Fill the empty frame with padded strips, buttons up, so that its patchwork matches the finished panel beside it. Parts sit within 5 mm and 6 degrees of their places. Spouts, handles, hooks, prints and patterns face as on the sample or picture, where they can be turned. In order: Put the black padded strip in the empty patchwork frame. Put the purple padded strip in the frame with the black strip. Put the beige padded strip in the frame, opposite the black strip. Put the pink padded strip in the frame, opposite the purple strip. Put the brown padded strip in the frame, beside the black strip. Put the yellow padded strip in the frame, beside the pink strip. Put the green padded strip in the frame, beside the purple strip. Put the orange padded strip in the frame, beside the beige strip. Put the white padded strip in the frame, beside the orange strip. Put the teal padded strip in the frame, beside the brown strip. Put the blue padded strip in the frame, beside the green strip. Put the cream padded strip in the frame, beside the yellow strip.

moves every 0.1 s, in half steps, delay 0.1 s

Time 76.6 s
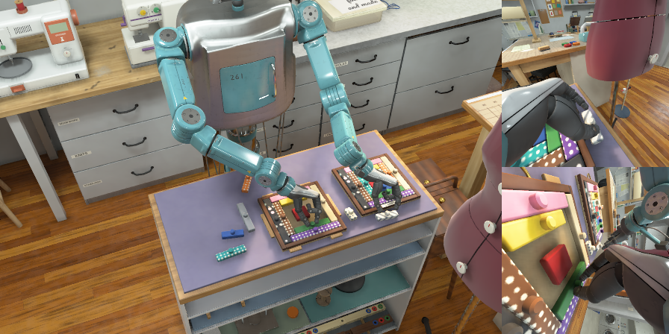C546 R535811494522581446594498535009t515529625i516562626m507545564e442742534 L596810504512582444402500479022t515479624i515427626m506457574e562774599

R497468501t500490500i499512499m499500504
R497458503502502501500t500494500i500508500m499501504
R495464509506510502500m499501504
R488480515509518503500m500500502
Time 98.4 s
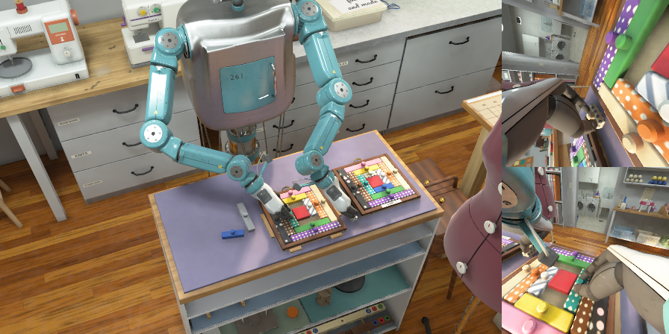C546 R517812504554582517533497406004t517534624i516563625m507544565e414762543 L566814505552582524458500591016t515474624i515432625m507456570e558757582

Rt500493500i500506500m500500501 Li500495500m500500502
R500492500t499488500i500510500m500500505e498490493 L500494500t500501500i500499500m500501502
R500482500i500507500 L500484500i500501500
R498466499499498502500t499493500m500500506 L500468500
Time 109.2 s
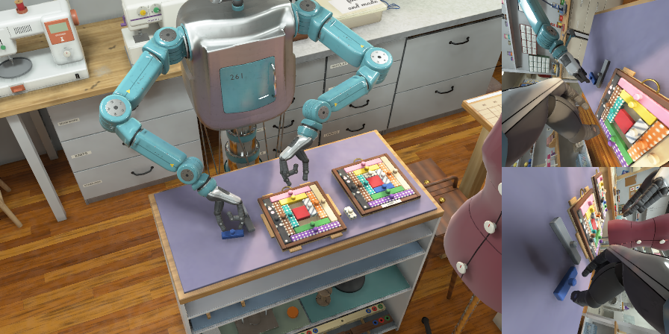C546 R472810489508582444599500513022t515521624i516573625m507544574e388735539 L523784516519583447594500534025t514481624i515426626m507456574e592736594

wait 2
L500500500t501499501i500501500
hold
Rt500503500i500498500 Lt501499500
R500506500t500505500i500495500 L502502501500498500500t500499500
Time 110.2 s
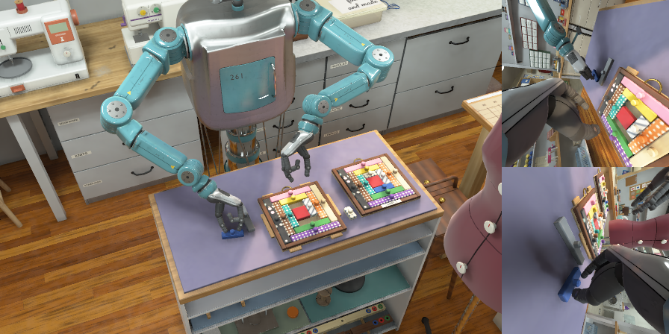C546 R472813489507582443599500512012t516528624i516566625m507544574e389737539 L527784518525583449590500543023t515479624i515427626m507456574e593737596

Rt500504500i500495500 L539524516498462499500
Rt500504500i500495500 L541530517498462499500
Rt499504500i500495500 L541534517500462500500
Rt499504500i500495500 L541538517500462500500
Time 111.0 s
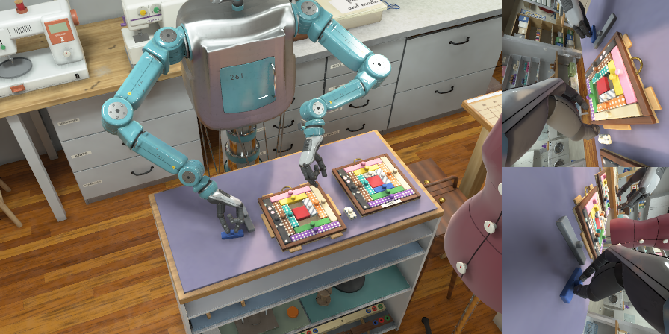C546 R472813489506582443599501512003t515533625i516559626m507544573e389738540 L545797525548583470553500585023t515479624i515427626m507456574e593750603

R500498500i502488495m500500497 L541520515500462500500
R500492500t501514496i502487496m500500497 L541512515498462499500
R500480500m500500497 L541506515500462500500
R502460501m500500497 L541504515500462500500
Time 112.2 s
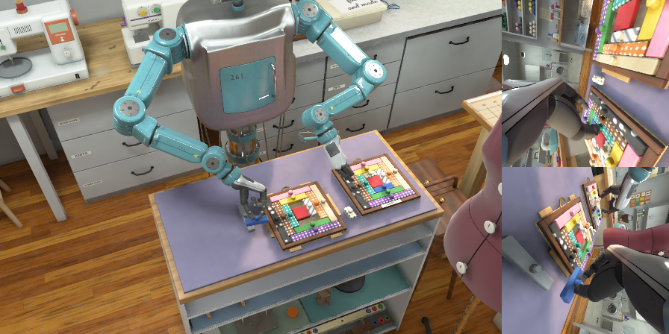C546 R497801494512582444598501521002t515534624i516558626m507544564e404733532 L568800535556582509484500599023t515479624i515427626m507456574e591756605

R606498518501490498500
R604500518500490500500
R602500517498488499500
R594500516498488499500
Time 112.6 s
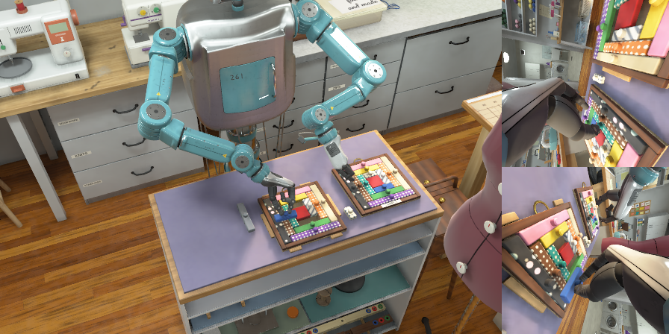C546 R519801497516582445596500529003t515534624i516558626m507545563e424734530 L569800535556582509483500599023t515479624i515427626m507456574e590756605

R582504514500492500500
R556516509500494500500
R530528506
R510526501
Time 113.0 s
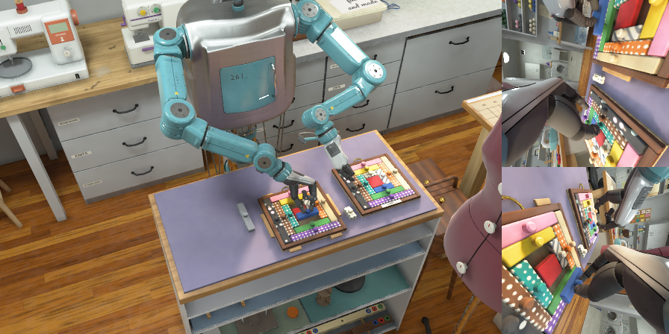C546 R532804500519582446594501534003t515534624i516558626m507545563e437736531 L569800535556582509483500599023t515479624i515427626m507456574e591756605

R502518501
R500510500
hold
hold
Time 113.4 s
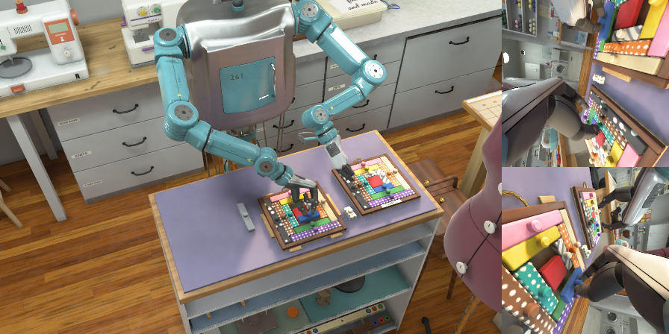C546 R533806500519582446594500534003t515534624i516558626m507545563e437738532 L569800535556582509483500599023t515479624i515427626m507456574e591756605

hold
R500502500
R502506501499500497500
R501510503
R500512500
R500514500
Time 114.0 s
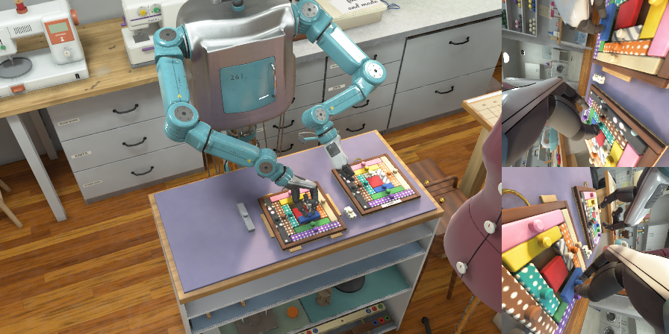C546 R533808500520582446594499534003t515534624i516558626m507545563e437739532 L569800535556582509483500599023t515479624i515427626m507456574e591756605

R502516501
R502514501
R502512501
R500508500t502513495
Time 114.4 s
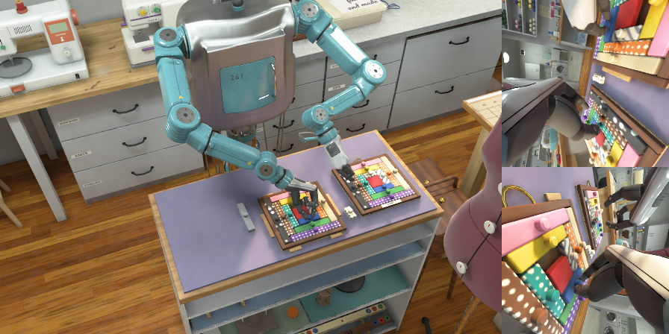C546 R533811500520582446594500533003t515534624i516558626m507545563e438741533 L569800535556582509483500599023t515479624i515427626m507456574e591756605

R500506500
R500504500
hold
hold
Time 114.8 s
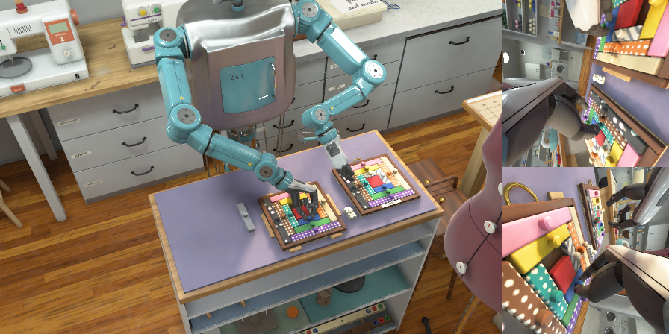C546 R533812500520581445594499534003t515534624i516558626m507545563e439741533 L569800535556582509483500599023t515479624i515427626m507456574e590756605

Rt501507498i501493498
R500500500t500500501i500500501e505490498
Rt500499500i500501500e505490498
R500500500t500499500i500502500
R500500500t500498499i500502499
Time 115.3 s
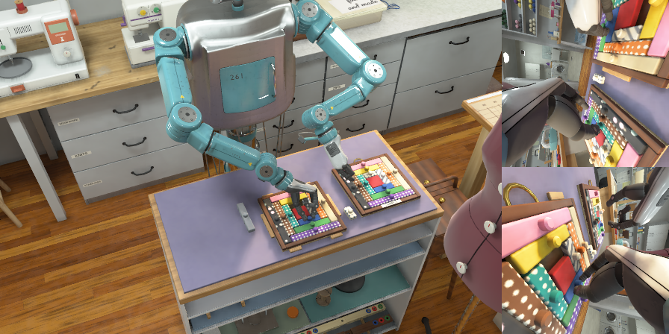C546 R533812500520582446594500534006t515532624i516560626m507545563e439740533 L569800535556582509483500599023t515479624i515427626m507456574e590756605

Rt500498499i499503499
R500496500t500491500i499509500m500498503
R500488500t500489500i499512500m500498505
R498472499t500492501i500510500m499499507
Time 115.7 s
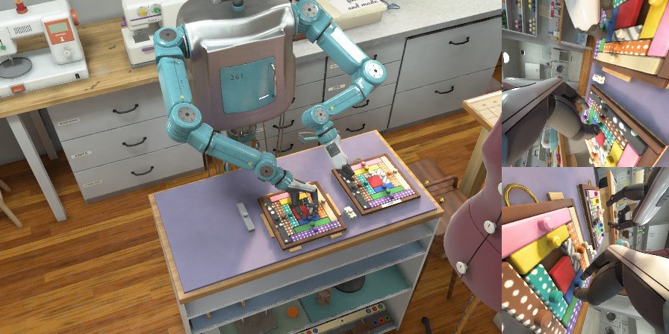C546 R533811500520582446594500534016t515525624i515568626m507543566e439740533 L569800535556582509483500599023t515479624i515427626m507456574e590756605

R496456499
R483440494m499501506
R466432488m500500502
R443436482m500500502 L499502496
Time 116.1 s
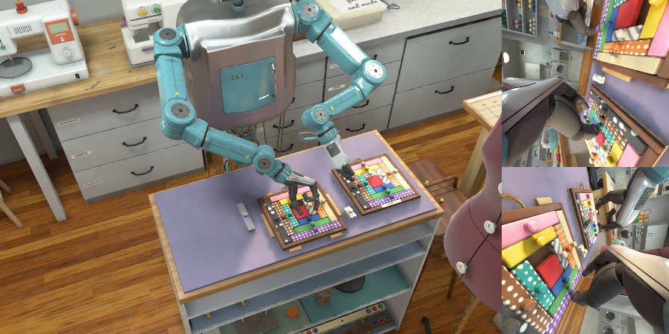C546 R529799499520581445594500534022t515521625i515573625m506543572e433733530 L569800535556582509483500599023t515479624i515427626m507456574e591756605

R422448475m500500502 L498504487500496500500
R411468471 L497506467500492500500
R407486469 L496508446500486500500e463498455
R407496469 L495510424500482500500e445494438
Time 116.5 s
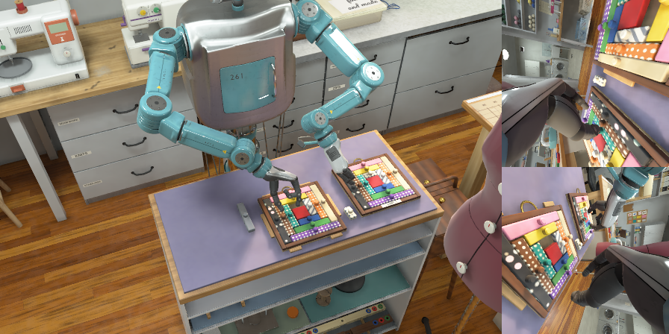C546 R512792493520581445594499534022t515521625i515573625m506543574e416725529 L568802528556582513478500597023t515479624i515427626m507456574e586756600

R409500470 L494508409500480500500
R418500475 L493508406498478499500
R433500479 L494510415498480499500
R458500487 L495520435497486501500
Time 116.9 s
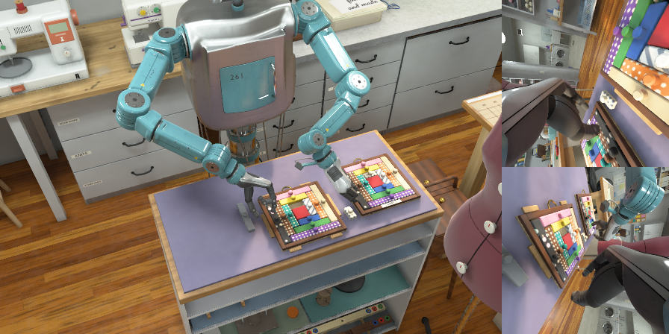C546 R494791488520581445594499534022t515521625i515573625m506543574e402725531 L567804510553582522463500593023t515479624i515427626m507456574e569754585

R479502493 L498528457497490501500
R492500497 L501526479
L501518492
hold
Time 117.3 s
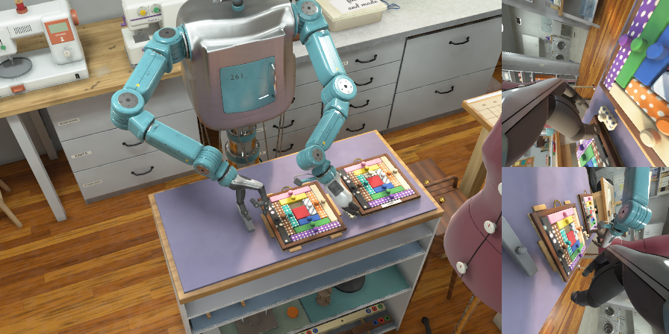C546 R491791487520582446594499534022t515521625i515573625m506543574e400725532 L567809504552582524458500591023t515479624i515427626m507456574e561754581

hold
L500500500500500500500
hold
hold
L500492500
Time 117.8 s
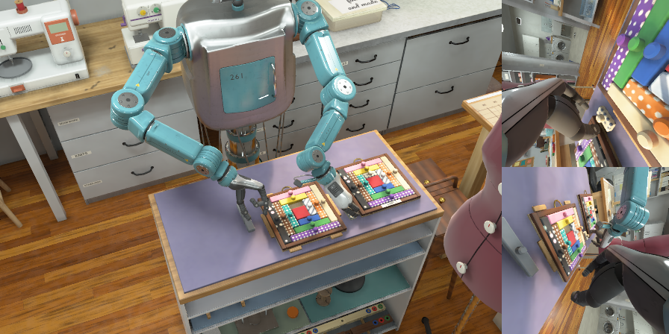C546 R491791487520582446594500534022t515521625i515573625m506543574e400725532 L567809504552582524458500591023t515479624i515427626m507456574e561754581

L499484502
L498476506500502500500
L497474508500504500500
L497494508500506500500
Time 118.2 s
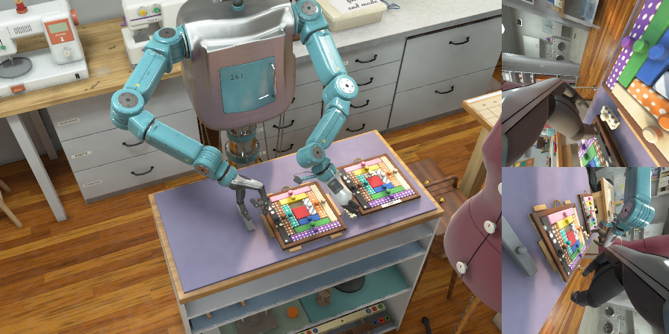C546 R491791487520581446594500534022t515521625i515573625m506543574e400725532 L566805505552582522460500592023t515479624i515427626m507456574e564753582

L498518506
L499526504
L497520501
hold
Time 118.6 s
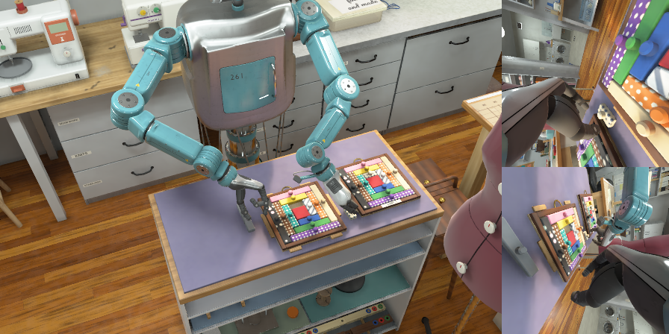C546 R491791487520582446594500534022t515521625i515573625m506543574e400725532 L566808506552582522461500592023t515479624i515427626m507456574e564755583

L500504500
hold
hold
L500510500t500497500i500505500
L500518500502498501500t500495500i500507500
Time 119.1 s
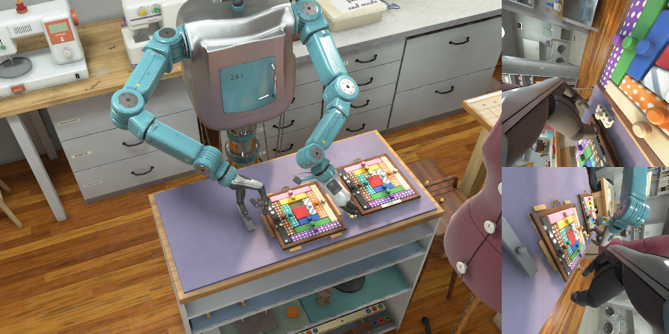C546 R491791487520581446594500534022t515521625i515573625m506543574e400725532 L566810506552582522461500592022t515479624i515428626m507456574e563755583

L500520500t500495500i500507499
L500518500t500495500i500507499
L500512500t500496500i500506500
L500506500t500496500
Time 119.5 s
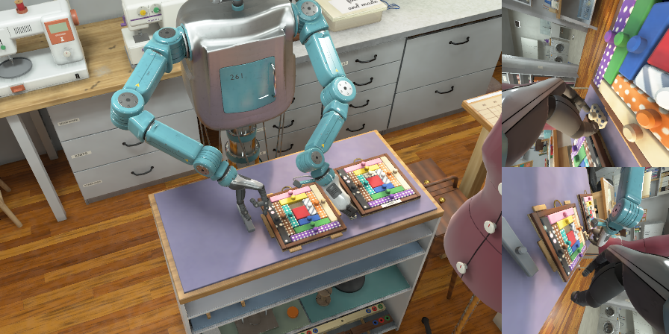C546 R491791487520581446594500534022t515521625i515573625m506543574e400725532 L566813506552582523461499592011t515473625i516437626m507456574e561756583

Lt500495500i500505500
Lt500495500i501506500
Lt500495500i501507500
Lt500495500i500501500
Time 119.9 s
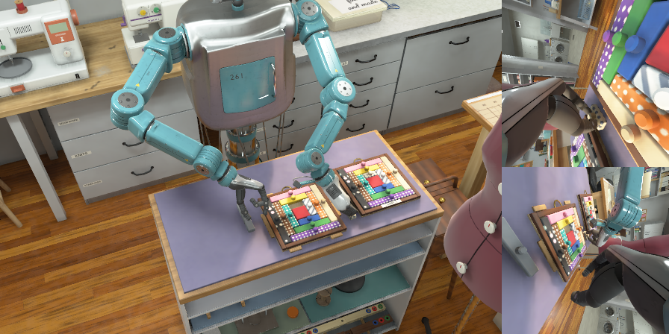C546 R491791487520581446594500534022t515521625i515573625m506543574e400725532 L566813506552582523461500592005t515468625i516441626m507456574e561756583

Lt500497499i501504498
Lt500493497i501509496m500500498
Lt501491497i502512496m500500497
Lt500495498i501507498
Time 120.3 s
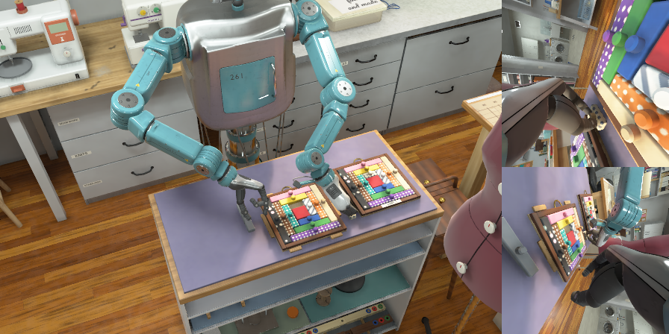C546 R491791487520582446594500534022t515521625i515573625m506543574e400725532 L566814506552582523461499592004t515468624i516442625m507456572e561757583

Lt500494499m500500497
Lm500500497
L500498500m500500497
L500492500
L501480498m500500497
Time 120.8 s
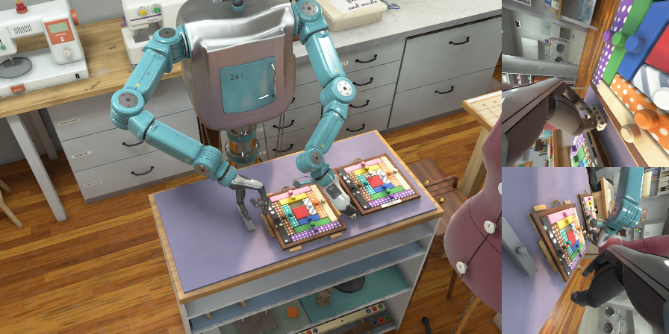C546 R491791487520582446594500534022t515521625i515573625m506543574e400725532 L566813506552582523461499592004t515468625i516442625m507456569e561756583

L501458498e519480494
L498442499500502500500
L492446504500508500500
L483464505500516500500
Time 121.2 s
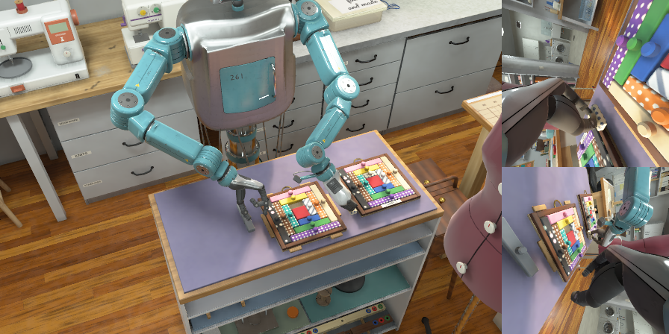C546 R491791487520582446594500534022t515521625i515573625m506543574e400725532 L565803506552582521463500593004t515468625i516442625m507456566e566753582

L476482508500526500500
L467494510500534500500
L464500511500536500500
L464502511502538501500
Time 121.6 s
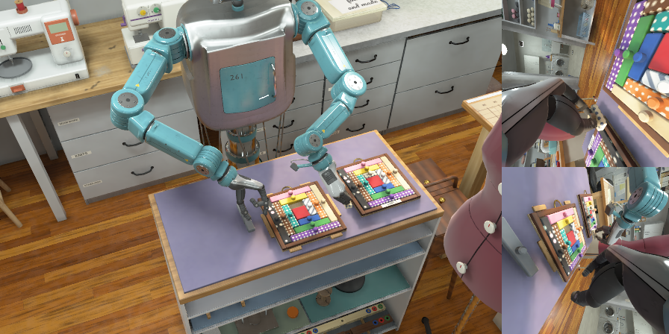C546 R491791487520581446594500534022t515521625i515573625m506543574e400725532 L560800507556582511481500598004t515468625i516442625m507456566e572753586

L464502513502538501500
L464500513500538500500
L464500511500540500500t502493498i501505499m500500499e526494516
L464500511500540500500
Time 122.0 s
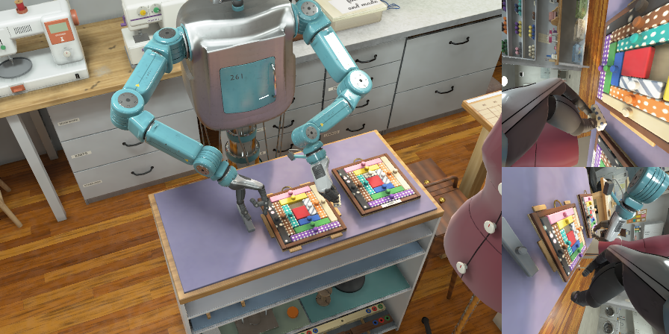C546 R491791487520582446594500534022t515521625i515573625m506543574e400725532 L552801509557582495510500600004t515468625i516442625m507456566e578754590

L466500511500538500500
L466500511502538501500
L466500511502538501500
L466500511499538502500
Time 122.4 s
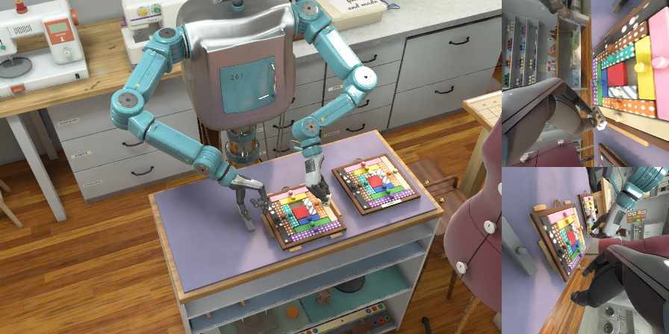C546 R491791487520582446594500534022t515521625i515573625m506543574e400725532 L545801511553582479537499593004t516467624i516441626m507456565e582753593

L467500510499538502500
L467500510500540500500
L467500510500540500500
L467500510500538500500t500495499i501507498e518480504
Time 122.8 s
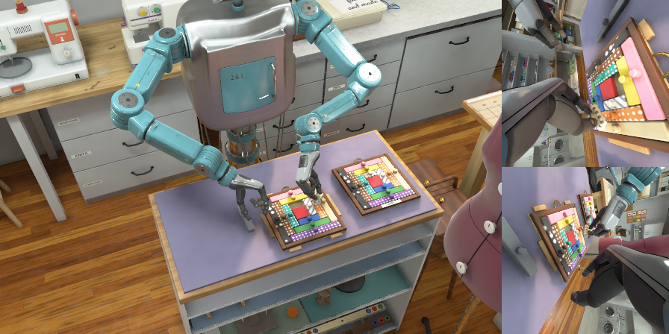C546 R491791487520582446594500534022t515521625i515573625m506543574e400725532 L537801513545582465562499578004t516467624i516441626m507456565e586751596

L467500510501538503500
L467500510502540501500
L469500510500538500500
L469500508500538500500
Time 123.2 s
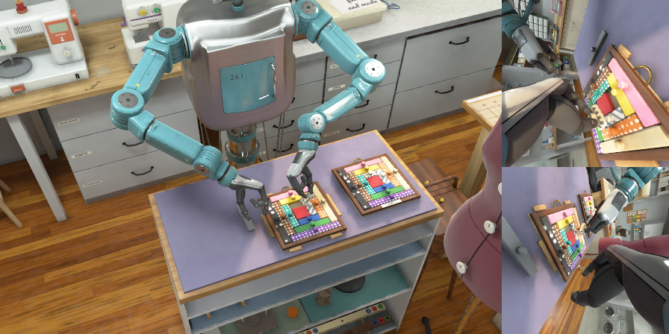C546 R491791487520582446594500534022t515521625i515573625m506543574e400725532 L530800514533582454582499557004t516468625i516442626m507456565e588747596

L471502509499536502500
L476504507499530502500t500493498
L483516505502520501500i500506498
L490528503502510501500
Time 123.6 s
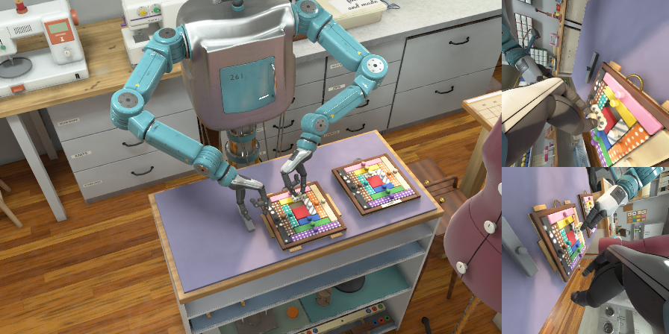C546 R491791487520581446594500534022t515521625i515573625m506543574e400725532 L524801516521582447593500536004t516468625i516442626m507456565e589743594

L496528501500504500500t501494498
L500520500
L500512500
hold
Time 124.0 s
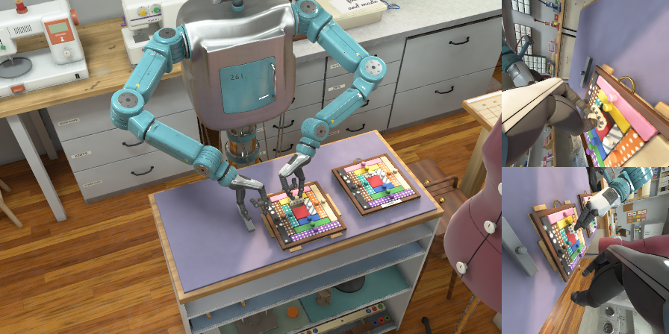C546 R491791487520581446594500534022t515521625i515573625m506543574e400725532 L523806516519582447594500534004t516468624i516442626m507456565e588746594

L500500500
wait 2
L502502501500504500500
L503506499500506500500
L503510499
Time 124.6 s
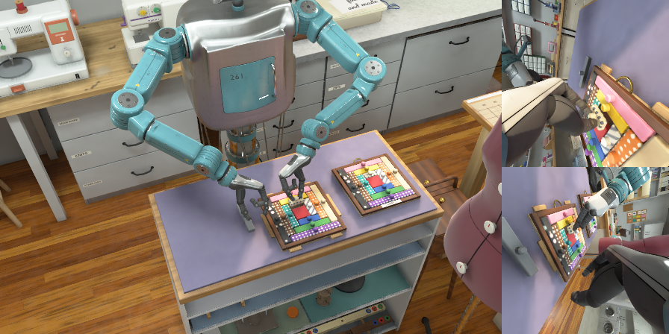C546 R491791487520581446594500534022t515521625i515573625m506543574e400725532 L523807516518582446595500531004t516468624i516442626m507456565e588745594

L500512500
L499514502
L500514500
L500512500
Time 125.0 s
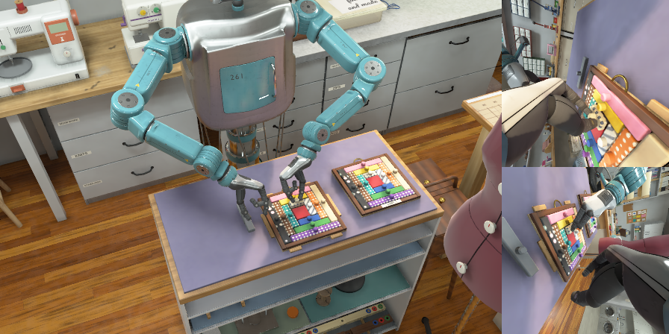C546 R491791487520582446594500534022t515521625i515573625m506543574e400725532 L523810516518583446595500531004t516468624i516442626m507456565e588746594

L500510500
L500510500
L500508500
hold
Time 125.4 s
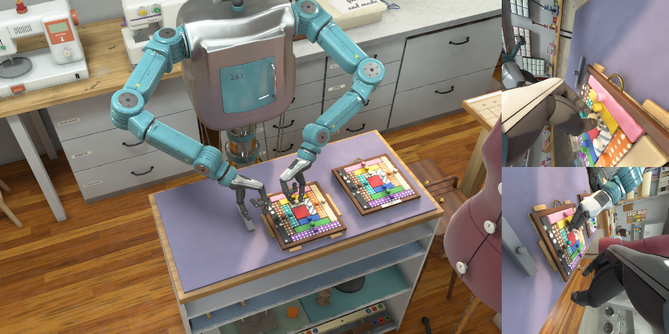C546 R491791487520581446594500534022t515521625i515573625m506543574e400725532 L523812516518582446595500531004t516468624i516442626m507456565e587747594

hold
Lt500495499i501504499
Lt500498500i500501500
L500498500t500501500i500499500
Lt500501500i500499500
Lt500502500i500498500
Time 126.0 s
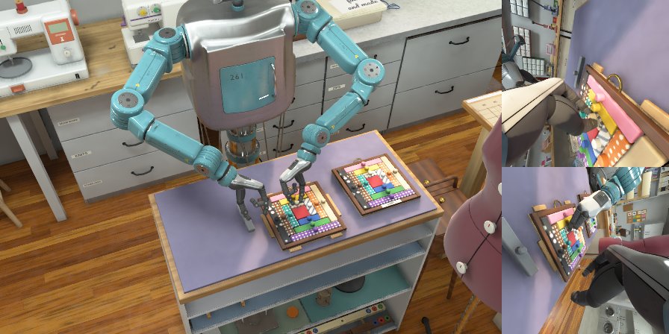C546 R491791487520582446594500534022t515521625i515573625m506543574e400725532 L523812516518583446595500531006t516469625i516441626m507456565e587747594

Lt500503500i499497500
L498494499t500506500i499493500m500500501
L500486500t500510500i499488500m500502503
L502466501i500489500m500502504
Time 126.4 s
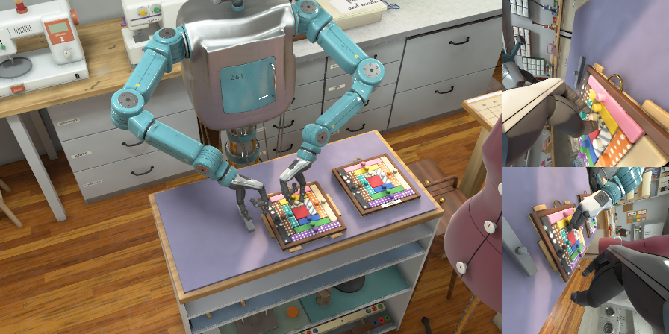C546 R491791487520582446594500534022t515521625i515573625m506543574e400725532 L523810516518583446595500531014t515475625i515435626m507456566e587747594

L509448503t500504500m500502504
L528432512t500501500m499499506
L548426521
L573438532e557438548
